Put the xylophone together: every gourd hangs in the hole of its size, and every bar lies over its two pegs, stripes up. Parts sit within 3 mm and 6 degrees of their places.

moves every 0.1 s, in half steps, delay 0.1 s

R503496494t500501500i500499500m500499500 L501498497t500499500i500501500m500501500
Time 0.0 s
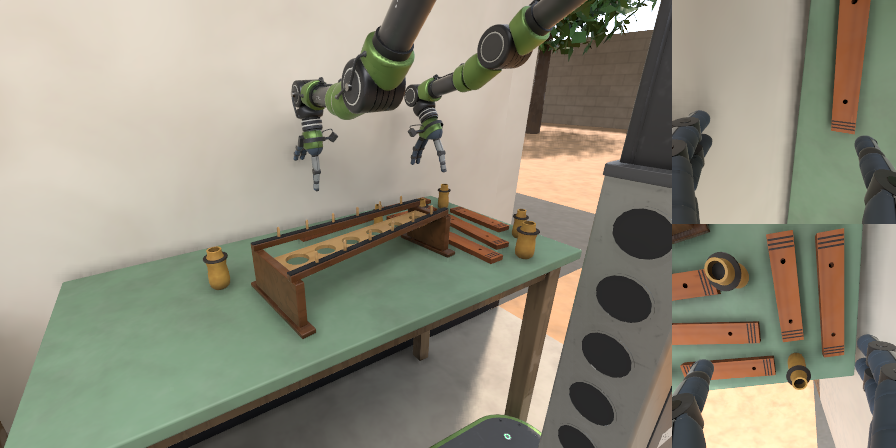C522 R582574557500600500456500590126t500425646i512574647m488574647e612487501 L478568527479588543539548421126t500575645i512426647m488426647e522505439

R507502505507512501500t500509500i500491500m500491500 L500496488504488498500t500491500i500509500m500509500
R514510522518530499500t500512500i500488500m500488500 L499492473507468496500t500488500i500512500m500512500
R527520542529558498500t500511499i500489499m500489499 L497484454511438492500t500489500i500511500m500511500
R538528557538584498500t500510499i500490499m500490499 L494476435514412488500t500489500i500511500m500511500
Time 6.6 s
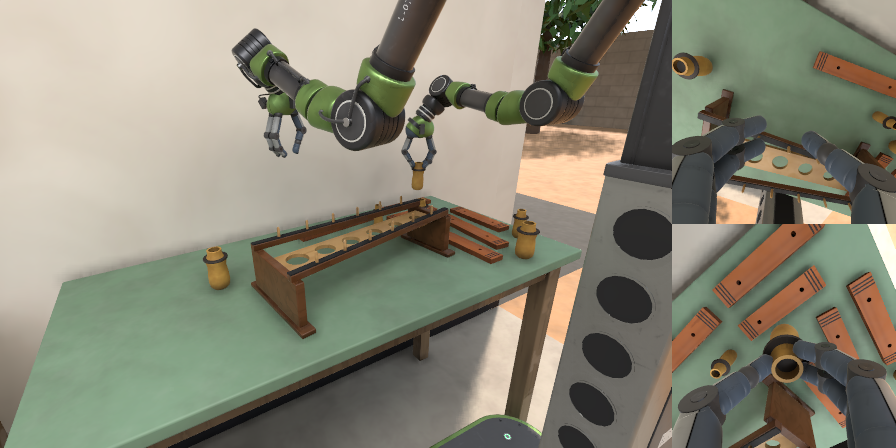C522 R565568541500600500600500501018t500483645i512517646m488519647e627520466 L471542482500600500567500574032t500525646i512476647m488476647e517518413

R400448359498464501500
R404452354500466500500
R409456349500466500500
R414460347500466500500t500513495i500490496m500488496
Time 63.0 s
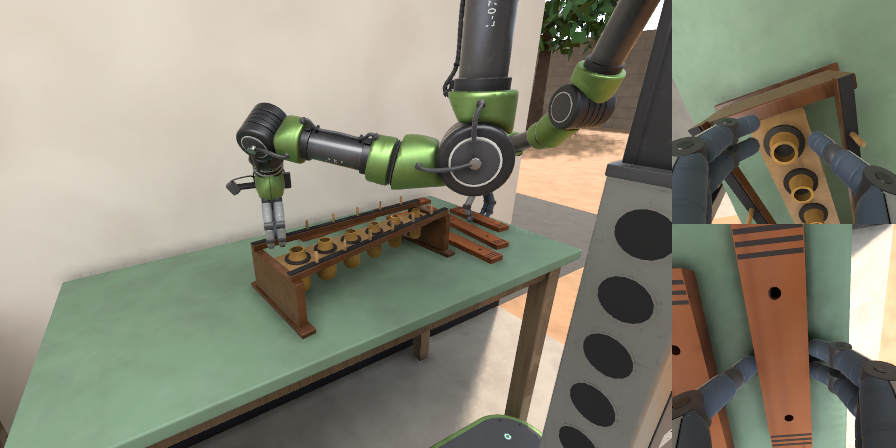C522 R621616537500600500590500544043t500469645i512529647m488529647e645522468 L468577425500600500481500598044t500531646i512470647m488470647e553530381

R501496497t500522493
R496478493i500483495
R485458485500498500500m500483495
R458434466500496500500
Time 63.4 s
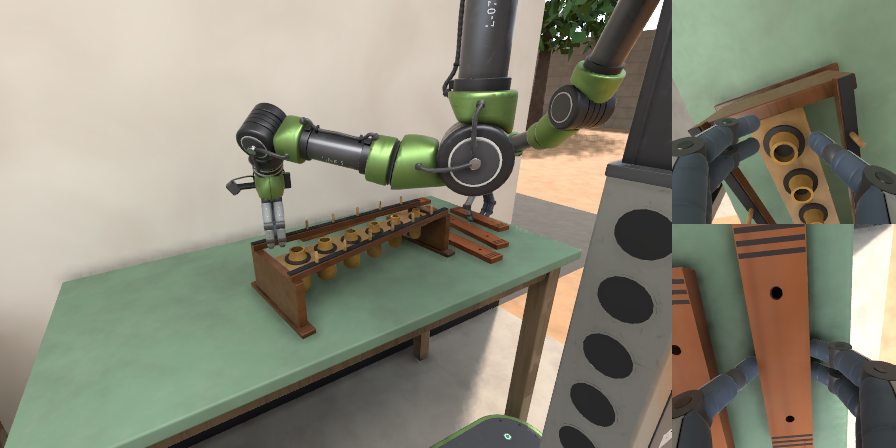C522 R621615537500600500590500544040t500471644i512528646m488528646e645523466 L468577425500600500481500598044t500531646i512470647m488470647e553530381

R433416443
R405406422500494500500
R388402408500494500500
R380402401498492501500
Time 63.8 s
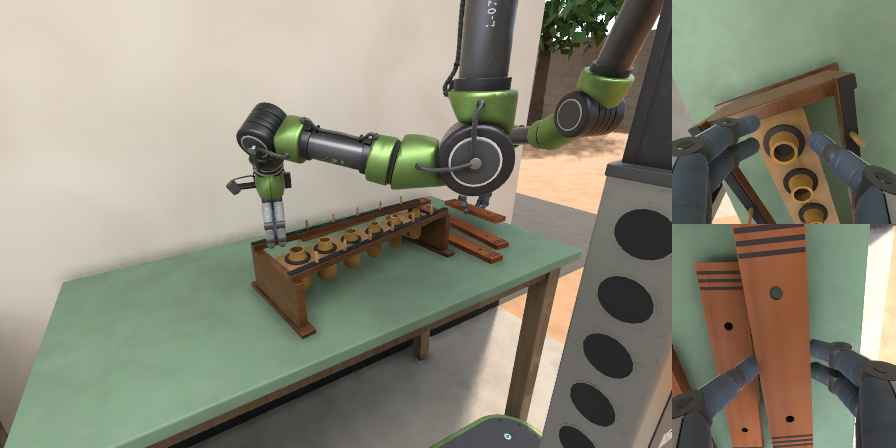C522 R610603529501600500589499546040t500471644i512528646m488528646e644527453 L468577425500600500481500598044t500531646i512470647m488470647e553530381

R376404399498492501500
R375408397498492501500
R374410395499492503500
R372414395499492503500
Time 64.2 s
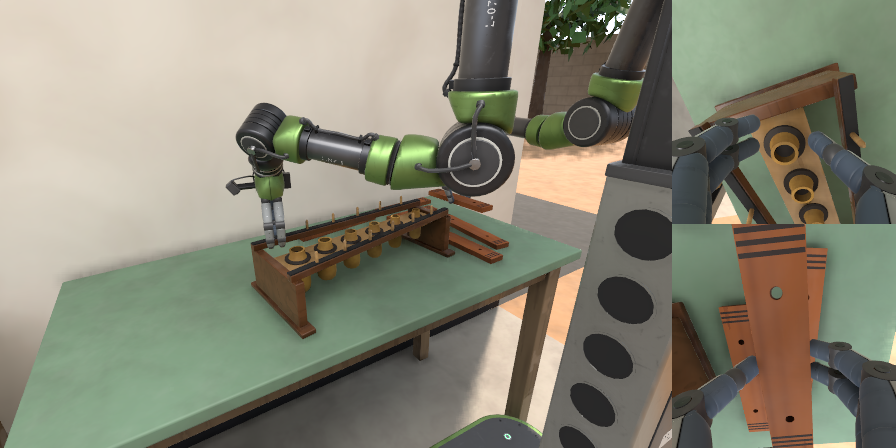C522 R594590516501600500587499549040t500471644i512528646m488528646e643529445 L468577425500600500481500598044t500531646i512470647m488470647e553530381

R371418393499492503500
R367424390498492501500
R364430389498492501500
R362438389498492501500
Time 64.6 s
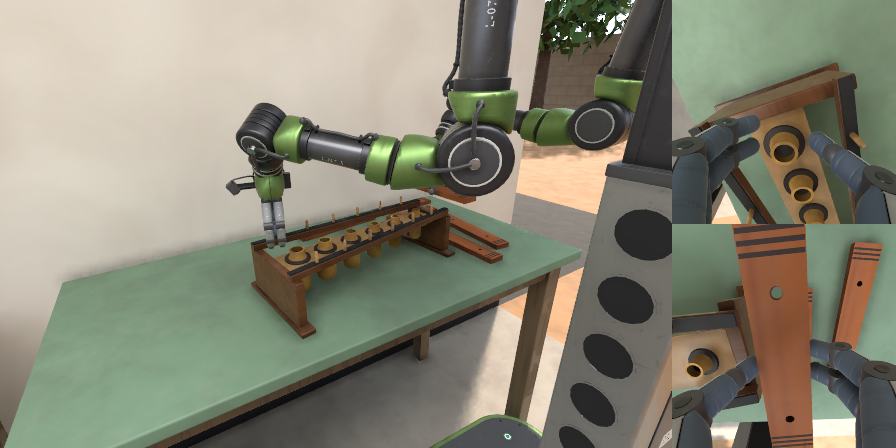C522 R574577500501600500585499553040t500471644i512528646m488528646e641529441 L468577425500600500481500598044t500531646i512470647m488470647e553530381

R362448389498492501500
R365470391499492503500
R373494396499492503500
R405524422
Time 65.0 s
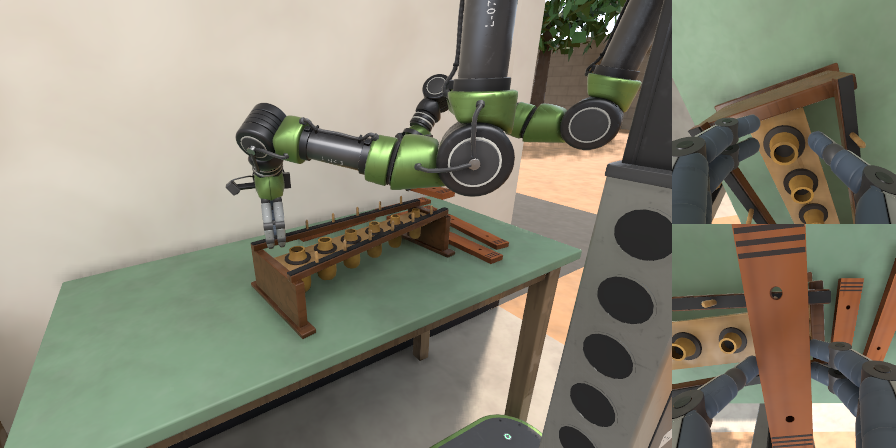C522 R550569481501600500582499557040t500471644i512528646m488528646e633528442 L467577425500600500481500598044t500531646i512470647m488470647e553530381

R438546449
R472544474
hold
R499512498
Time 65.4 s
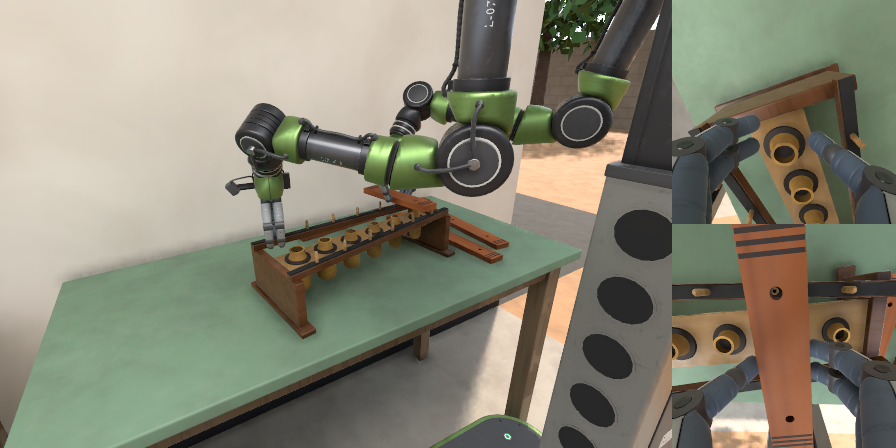C522 R540575473501600500581500558040t500471644i512528646m488528646e629527442 L467578425500600500481500598044t500531646i512470647m488470647e553530381

hold
hold
hold
hold
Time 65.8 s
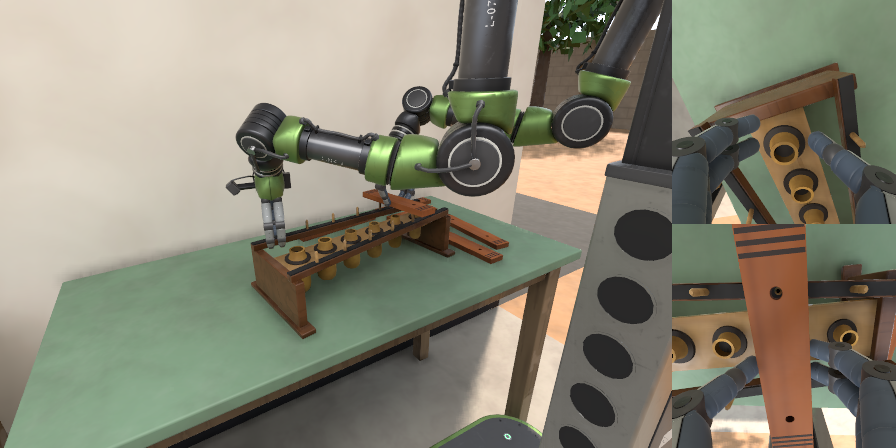C522 R539576473500600500581500558040t500471644i512528646m488528646e630527442 L467577425500600500481500598044t500531646i512470647m488470647e553530381

hold
hold
R504498500
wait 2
R503500501
R503504501502500499500
R503508501504500498500
R502510499
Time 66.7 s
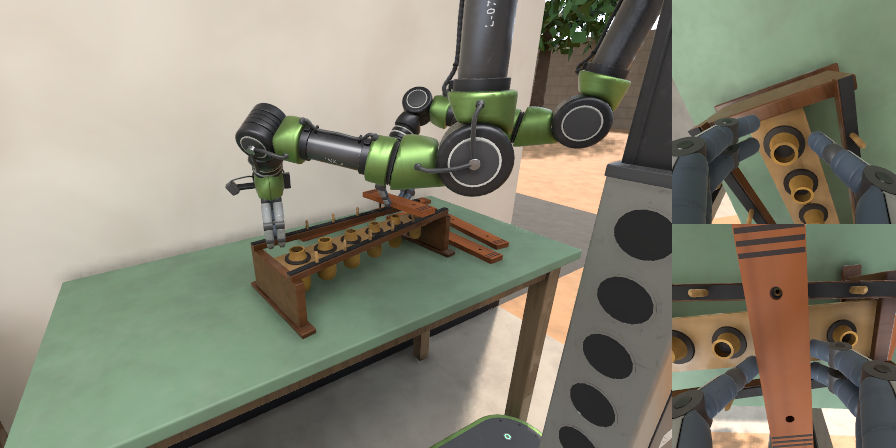C522 R540576473500600500581500558040t500471644i512528646m488528646e630527442 L467577425500600500481500598044t500531646i512470647m488470647e553530381

R502512499
R504514498
R504514498
R504514498
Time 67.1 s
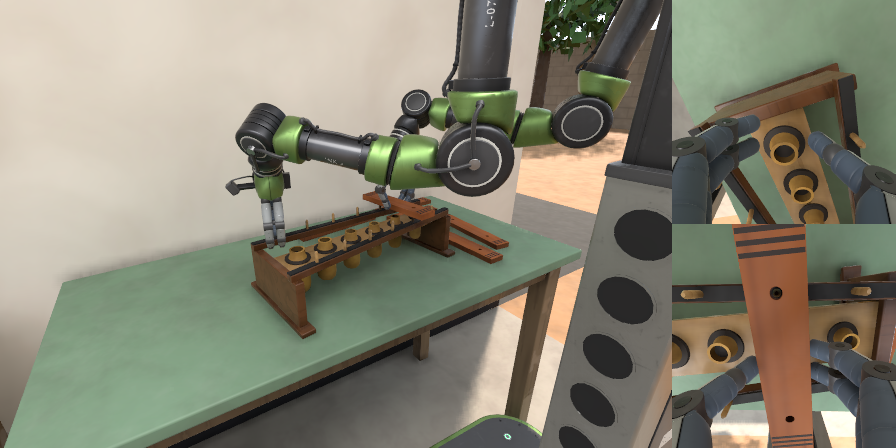C522 R539578473501600501581498558040t500471644i512528646m488528646e629527442 L467577425500600500481500598044t500531646i512470647m488470647e553530381

R502514499
R502514499
R502514499
R502514499
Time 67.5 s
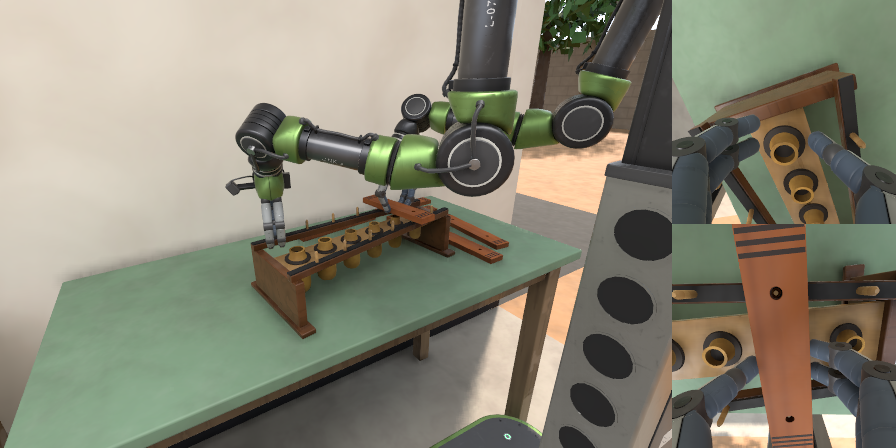C522 R540581473501600501581498558040t500471644i512528646m488528646e630527442 L467577425500600500481500598044t500531646i512470647m488470647e553530381

R503514501
hold
R504506500
hold
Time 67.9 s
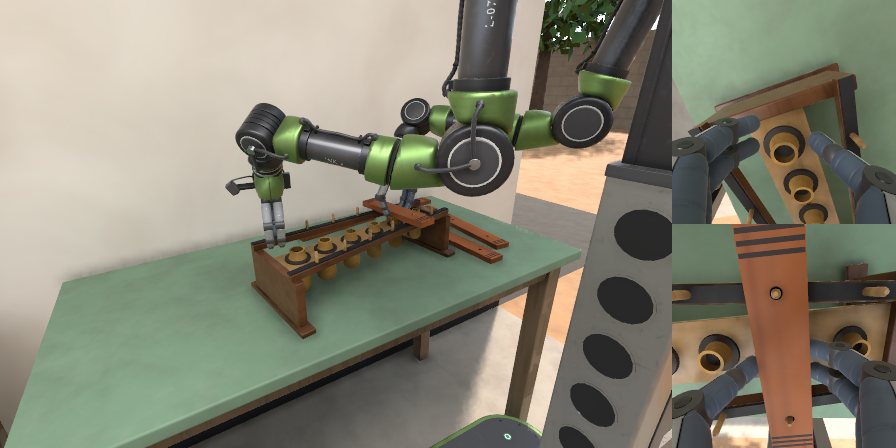C522 R539583473501600501581498558040t500471644i512528646m488528646e630527442 L467577425500600500481500598044t500531646i512470647m488470647e553530381

R504500498
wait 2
R502500499t500511497i500490498m500490498
Rt500501500i500499500m500499500
R502500499t500499500i500501500m500501500
R504496500t500498500i500503500m500503500
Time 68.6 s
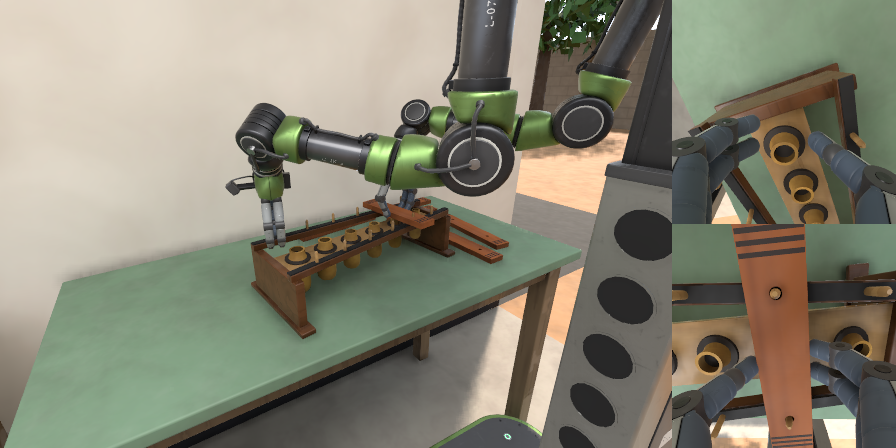C522 R540583473501600501581498558043t500469645i512530647m488530647e630527442 L467577425500600500481500598044t500531646i512470647m488470647e553530381

R511472508497508499500t500497500i500504500m500504500
R522448520494514497500t500495500i500505500m500505500
R558444544494520494500t500494501
R596458564495518491500i500503500m500503500
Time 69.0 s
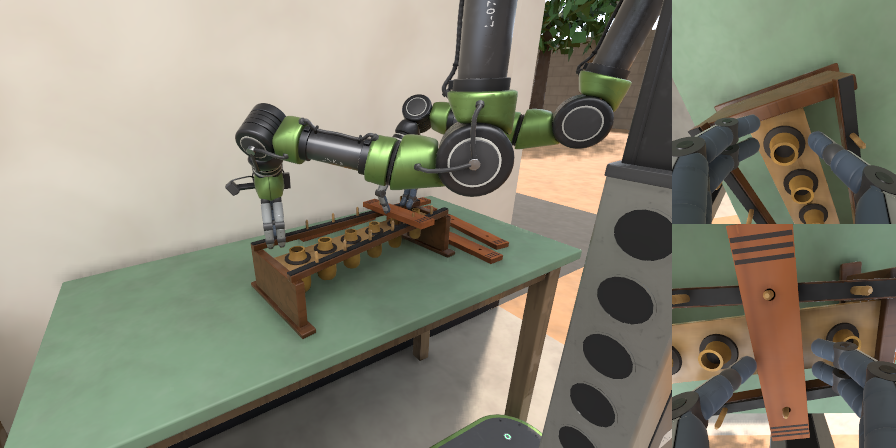C522 R542578475502600499584499554053t500464645i512534647m488534647e630527442 L467578425500600500481500598044t500531646i512470647m488470647e553530381

R629488578500510491500t500499500
R648512583501500493500
R656530581504490500500
R659542575507484505500
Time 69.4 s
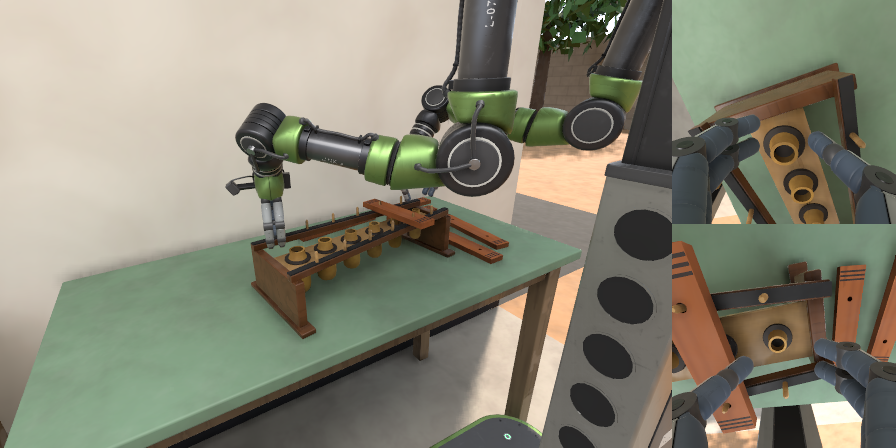C522 R563578488505600499586496551055t500463645i512535647m488536647e639529440 L468577425500600500481500598044t500531646i512470647m488470647e553530381

R657560562511486508500
R650580546513490507500
R623604517509500504500
R593620490503510501500
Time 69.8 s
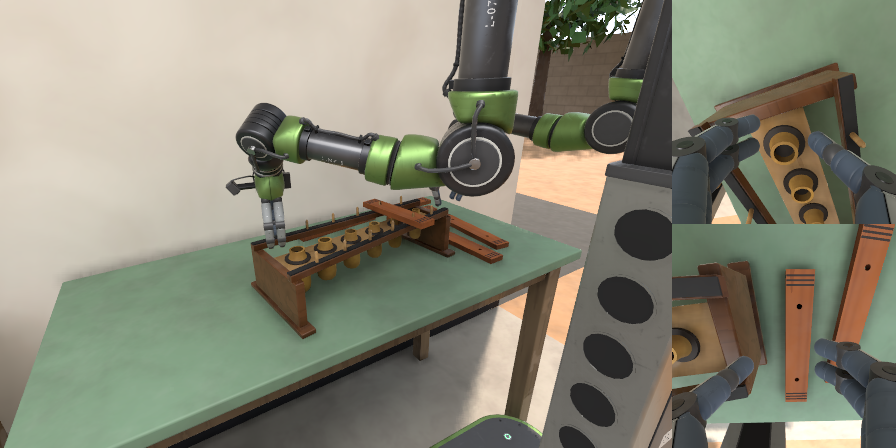C522 R583586496501600503583497556055t500463645i512536647m488536647e646530435 L468577425500600500481500598044t500531646i512470647m488470647e553530381

R553614471496516500500
R524594464492516502500
R505560472492512502500
hold
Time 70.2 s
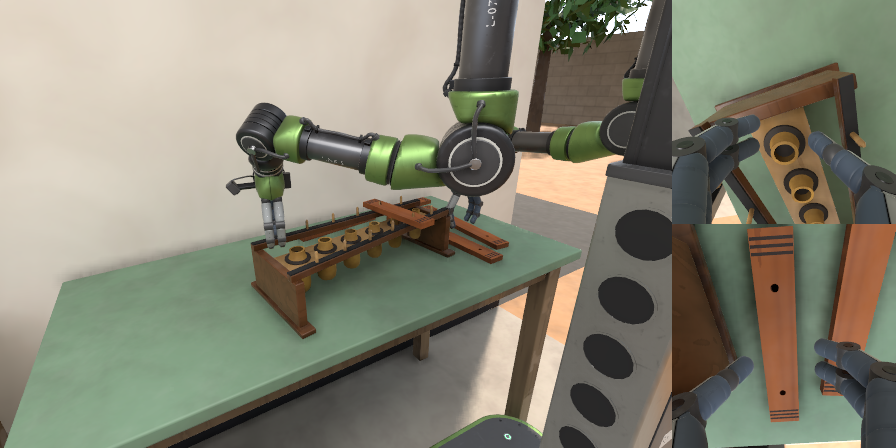C522 R592604492501600501587499549055t500463645i512536647m488536647e651530428 L468577425500600500481500598044t500531646i512470647m488470647e553530381

R500512491
hold
hold
hold
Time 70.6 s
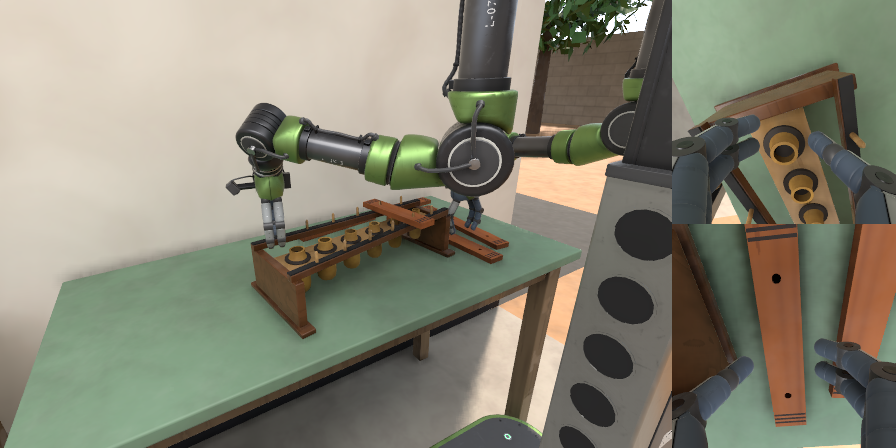C522 R591606491500600500588500548055t500463645i512536647m488536647e651530428 L468577425500600500481500598044t500531646i512470647m488470647e553530381

R499514498501500502500
R499532498
R499546498501502502500
R500550500
R502542499
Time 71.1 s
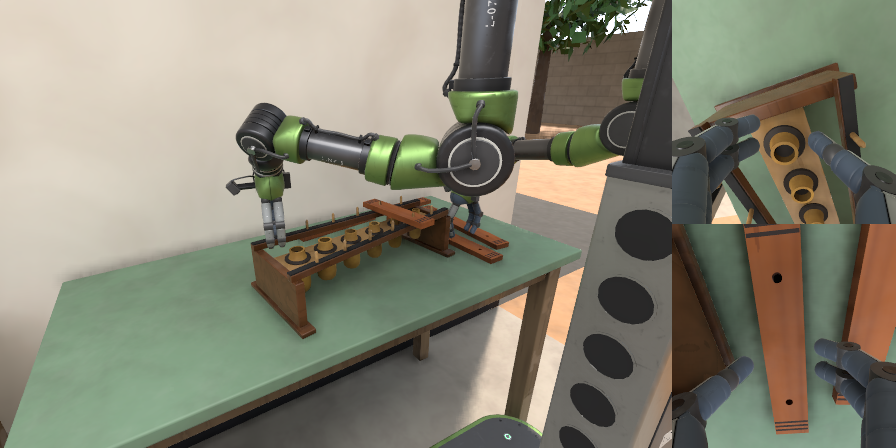C522 R591611491500600500588500548055t500463645i512536647m488536647e650530430 L468577425500600500481500598044t500531646i512470647m488470647e553530381

R502532499
R502520499
hold
hold
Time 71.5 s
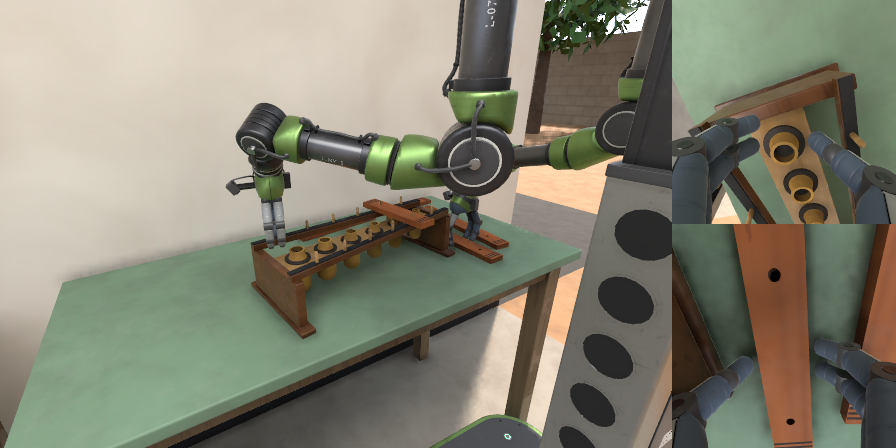C522 R591615491500600500588500547055t500463645i512536647m488536647e649530431 L468577425500600500481500598044t500531646i512470647m488470647e553530381

hold
hold
Rt500504500i500496500m500496500
R502500499i500495500m500495500
Rt500505500i500495500m500495500
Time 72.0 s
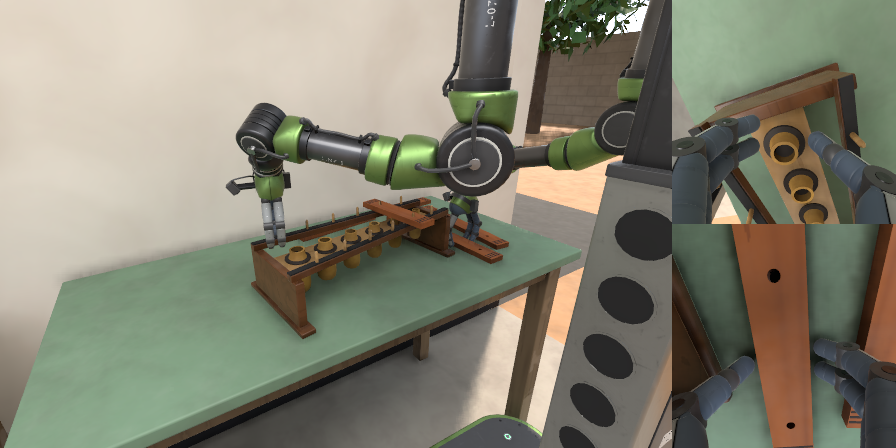C522 R591616491499600500588500547052t500465645i512534647m488534647e649530431 L468577425500600500481500598044t500531646i512470647m488470647e553530381

Rt500504500i500495500m500495500
Rt500504500i500495500m500495500
Rt500504500i500495500m500495500
R501500497i500497499m500497499
Rt500512497i500491498m500491498
Rt500520494i500485496m500485496
R501494502t500521493i500484495m500484495
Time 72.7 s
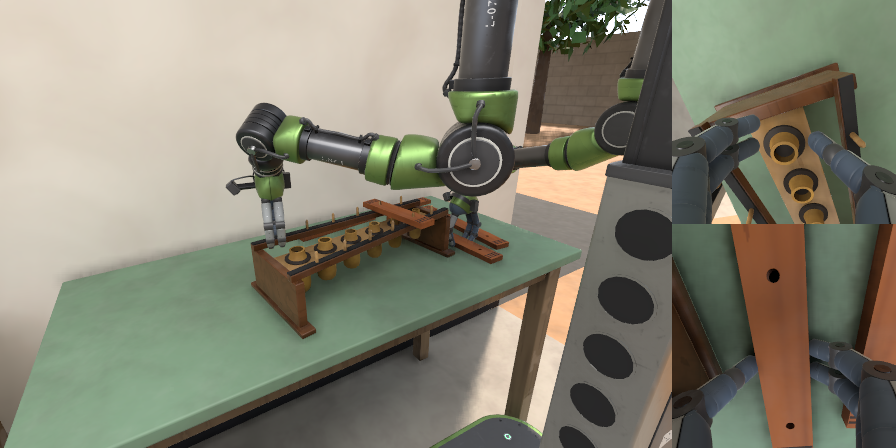C522 R591616491500600500588500547042t500470645i512529647m488529647e649530431 L468577425500600500481500598044t500531646i512470647m488470647e553530381

R504470511502500499500t500521493i500482495m500482495
R504438523504502498500
R495396532
R481364531500504496500
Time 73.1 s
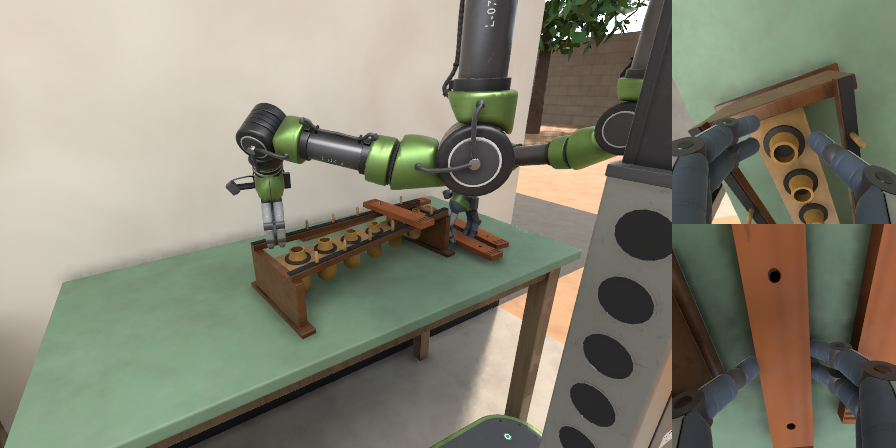C522 R591611493500600501588500547040t500471645i512529646m488529646e650530430 L468577425500600500481500598044t500531646i512470647m488470647e553530381

R456346520497502495500
R428344501494500494500
R401358477493496495500
R379374457491490496500
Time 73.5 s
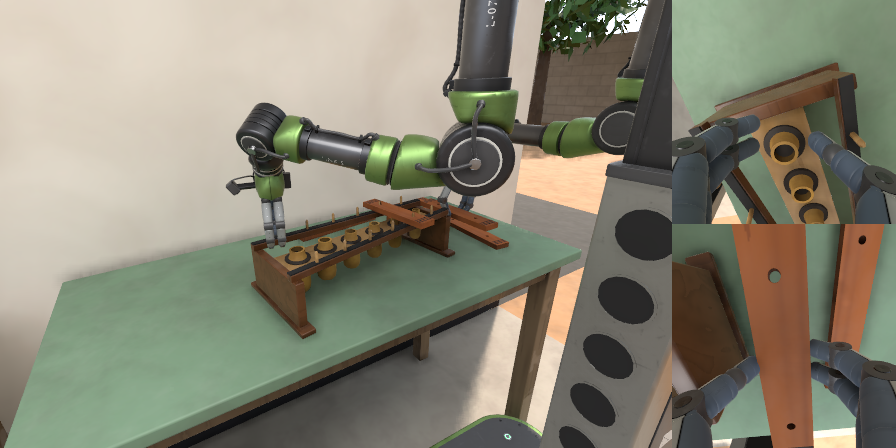C522 R584589496503600500589498546040t500471645i512529646m488529646e647530434 L468577425500600500481500598044t500531646i512470647m488470647e553530381

R364394440492486498500
R354412429495482498500
R350432418497480499500
R345450409500480500500
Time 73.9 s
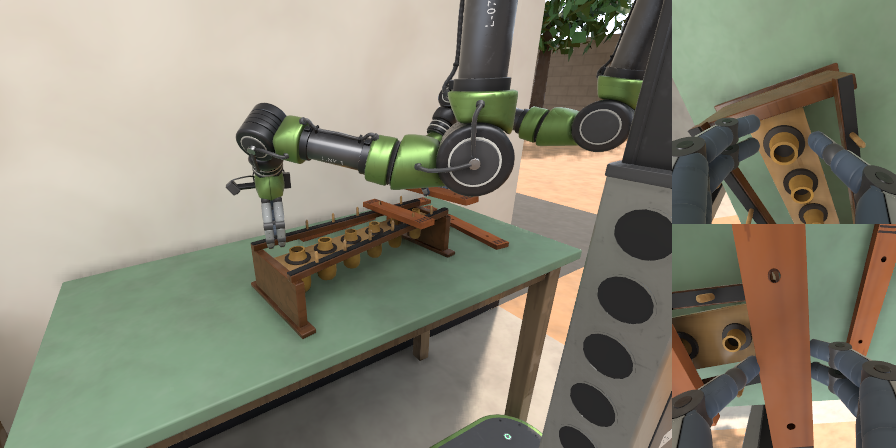C522 R563573488505600497585498553040t500471645i512529646m488529646e637528441 L468577425500600500481500598044t500531646i512470647m488470647e553530381

R346466402503482501500
R346482397504486503500
R349498391506492503500
R353512389
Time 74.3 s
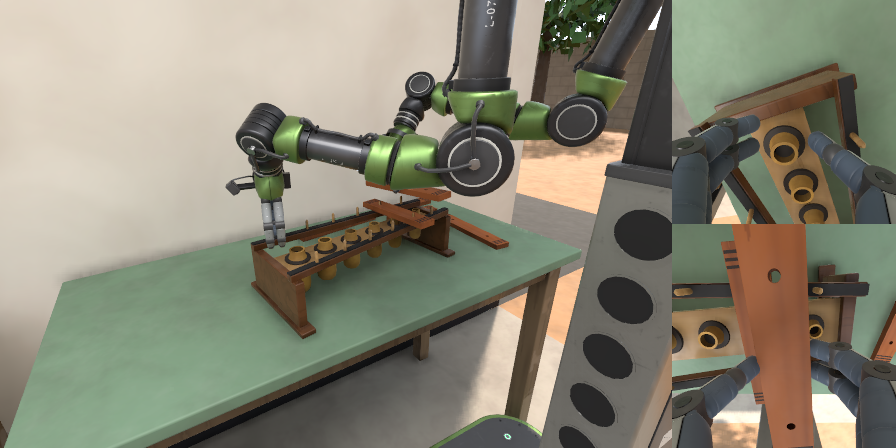C522 R542568475506600498580496560040t500471645i512529646m488529646e627526444 L467577425500600500481500598044t500531646i512470647m488470647e553530381

R362526389505500504500
R372534395504504507500
R394538414500506509500
R415534437500506512500
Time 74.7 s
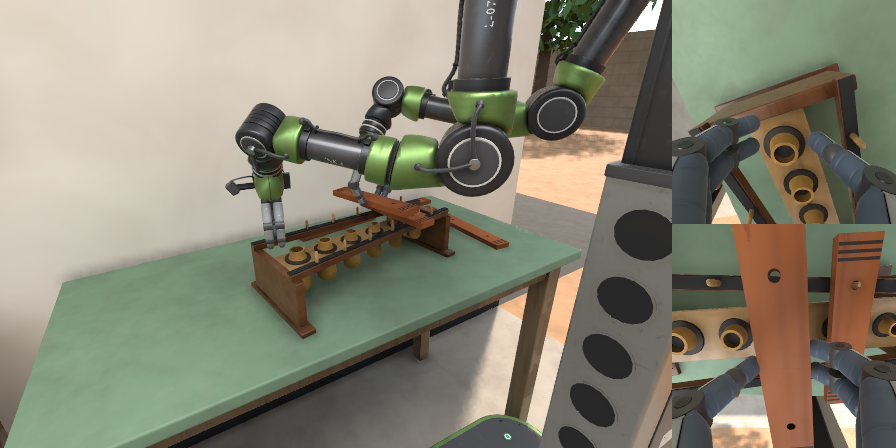C522 R520571459505600501579496561040t500471645i512529646m488529646e613522442 L467577425500600500481500598044t500531646i512470647m488470647e553530381

R449524464
R475514484
R493506495
hold
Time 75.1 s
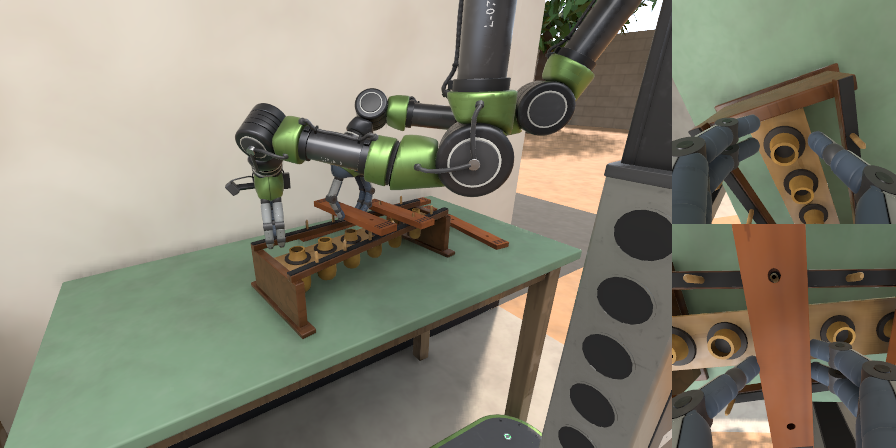C522 R509575451501600501581499559040t500471645i512529646m488529646e607519441 L467578425500600500481500598044t500531646i512470647m488470647e553530381

R502500499
hold
R502498499498500501500
R503502501498502501500
R503506501
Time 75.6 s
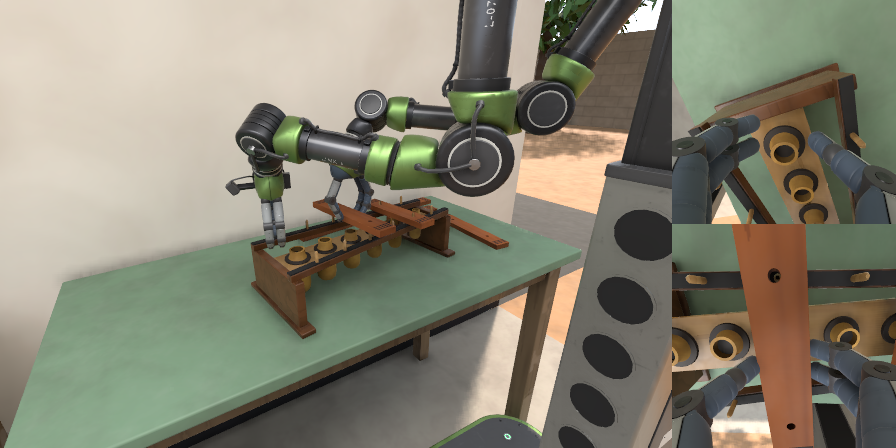C522 R508576450500600501581500559040t500471645i512529646m488529646e607519441 L467577425500600500481500598044t500531646i512470647m488470647e553530381

R503510501
R504512500
R502512499
R502514499
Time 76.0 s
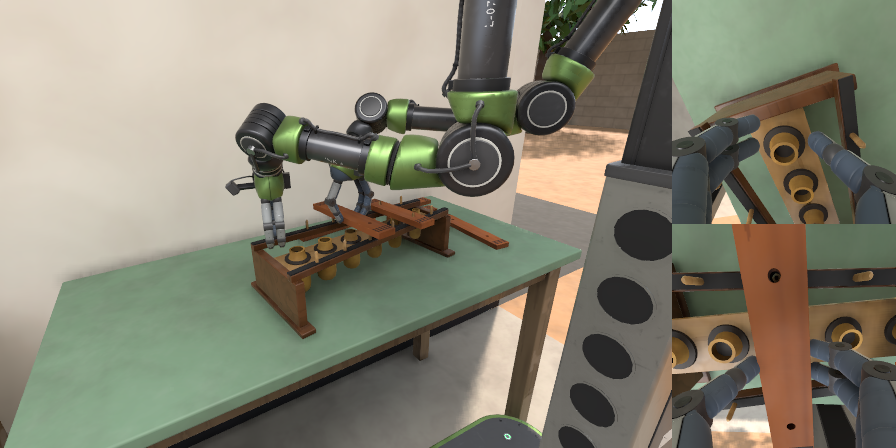C522 R508577451500600500582500558040t500471645i512529646m488529646e607519441 L467577425500600500481500598044t500531646i512470647m488470647e553530381

R502514499
R504514498
R504514500
R504514500
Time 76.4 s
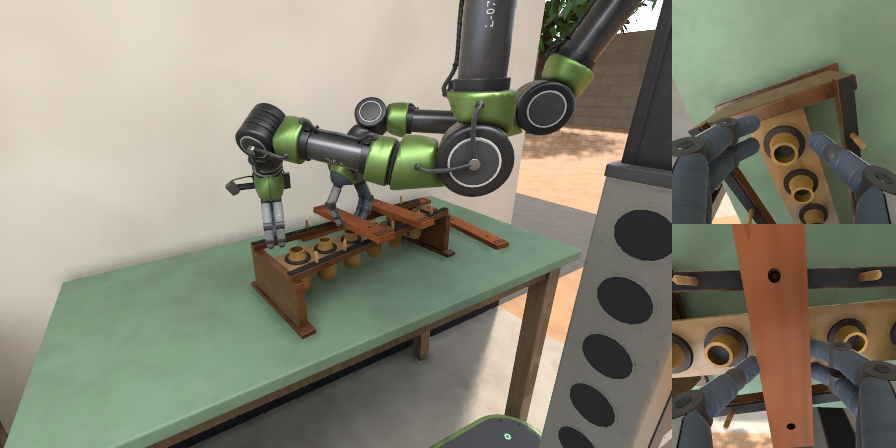C522 R508580451500600500582500558040t500471645i512529646m488529646e607519441 L467577425500600500481500598044t500531646i512470647m488470647e553530381

R502514499
R502514499
R502512499
hold
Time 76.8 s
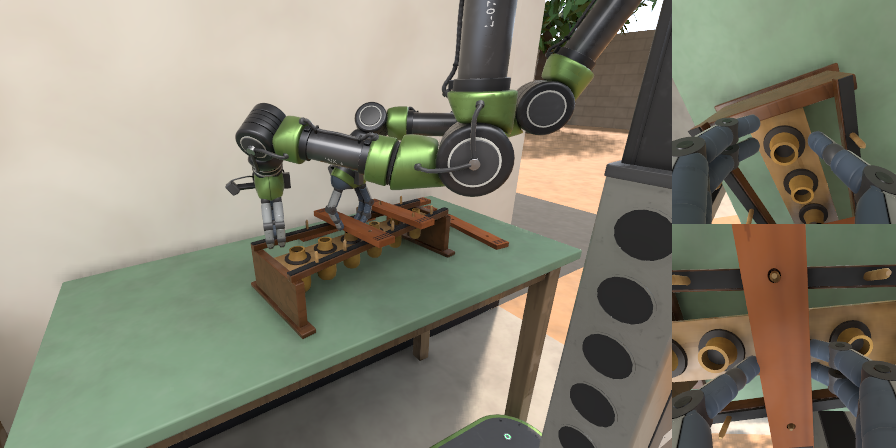C522 R508582451500600500582500558040t500471645i512529646m488529646e607519441 L467577425500600500481500598044t500531646i512470647m488470647e553530381

hold
hold
R504500498t500519494
Rt500509498i500492498m500492498
R504502498t500499500i500501500m500501500
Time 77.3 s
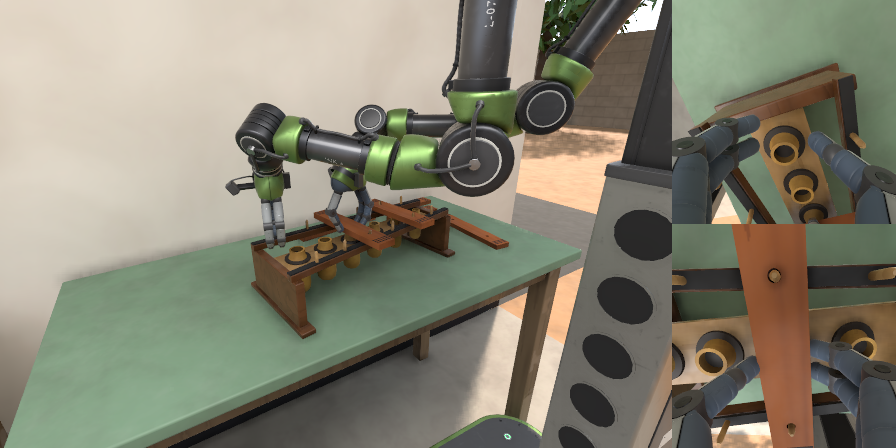C522 R508583451500600500582500558040t500471645i512529646m488529646e607519441 L467577425500600500481500598044t500531646i512470647m488470647e553530381

Rt500499500i500502500m500502500
R503496501500502500500t500498500i500503500m500503500
R507470505t500497500i500503500m500503500
R519442517500508500500t500495500i500505500m500505500
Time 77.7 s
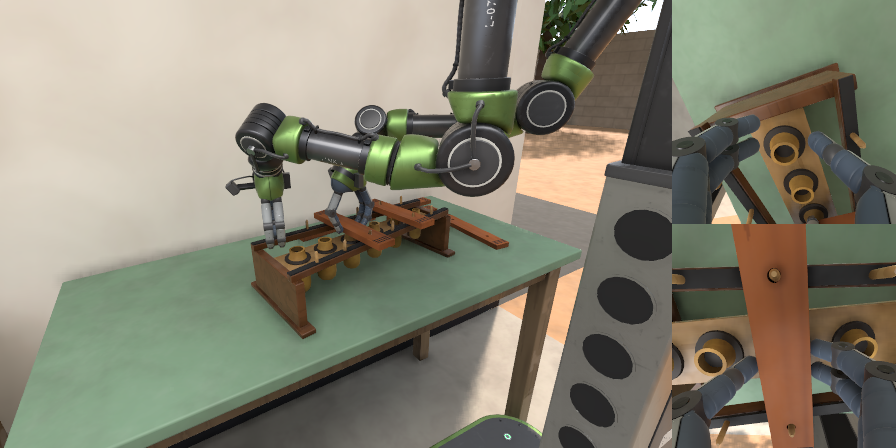C522 R508583451500600500582500557046t500469645i512531646m488531646e607519441 L467577425500600500481500598044t500531646i512470647m488470647e553530381

R545430548500520500500t500495500
R576436581500534500500t500497501
R603458613500546500500
R618478629500552500500
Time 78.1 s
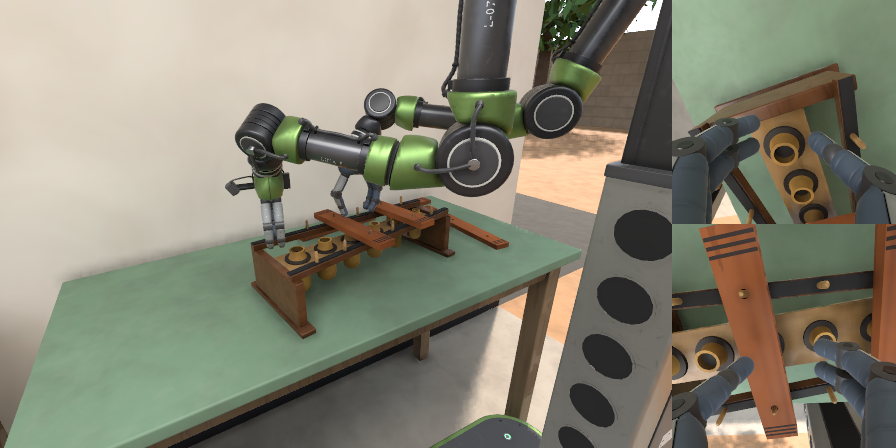C522 R517573461499600500589501545055t500463645i512535646m488536646e615523442 L467577425500600500481500598044t500531646i512470647m488470647e553530381

R625494637501556497500
R626502639501558497500
R626508639501558497500
R626510639502558499500
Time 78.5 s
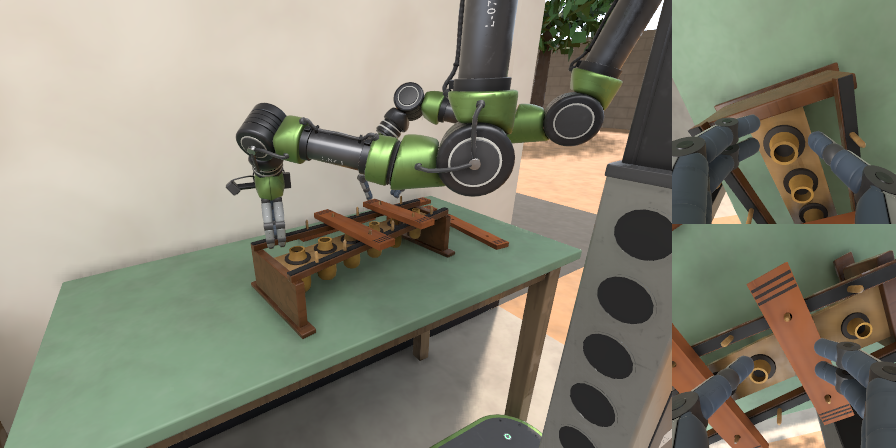C522 R534573479500600499598500521055t500463646i512536646m488536646e625526443 L468577425500600500481500598044t500531646i512470647m488470647e553530381

R624510635502556499500
R617510627502554499500
R601508609502546499500
R579506587502536499500
